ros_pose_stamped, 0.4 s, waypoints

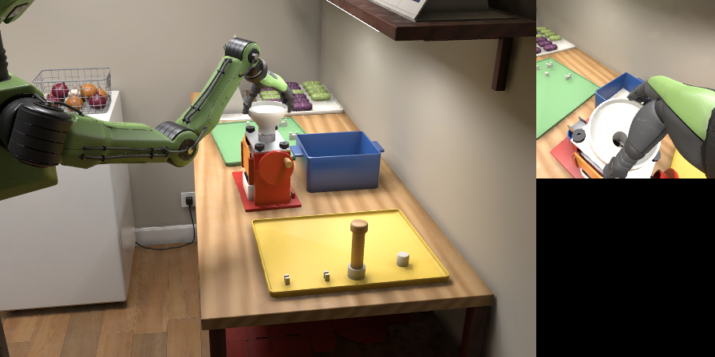R 731 -42 271, 9 33 -94, 98 -21 1, 96, tips 15 -16 121, 21 109 123, 4 109 124, -12 105 122. Base. Camera -291 -1269 763, 59 70 -40, 76 -64 -1
pose: {position: {x: 0.7314, y: -0.0419, z: 0.2710}, orientation: {x: -0.766, y: -0.619, z: -0.140, w: 0.105}}
gripper: {position: 0.0960}
thumb: {thumb_x: 0.0147, thumb_y: -0.0157, thumb_z: 0.1207}
index: {index_x: 0.0211, index_y: 0.1088, index_z: 0.1228}
middle: {middle_x: 0.0036, middle_y: 0.1090, middle_z: 0.1242}
ring: {ring_x: -0.0121, ring_y: 0.1047, ring_z: 0.1216}
base: {forward: 0.0000, left: 0.0000, turn_left: 0.000}

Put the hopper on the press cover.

pose: {position: {x: 0.7312, y: -0.0415, z: 0.2667}, orientation: {x: -0.766, y: -0.618, z: -0.141, w: 0.105}}
gripper: {position: 0.0955}
thumb: {thumb_x: 0.0132, thumb_y: -0.0112, thumb_z: 0.1217}
index: {index_x: 0.0207, index_y: 0.1049, index_z: 0.1243}
middle: {middle_x: 0.0042, middle_y: 0.1071, middle_z: 0.1252}
ring: {ring_x: -0.0116, ring_y: 0.1032, ring_z: 0.1226}
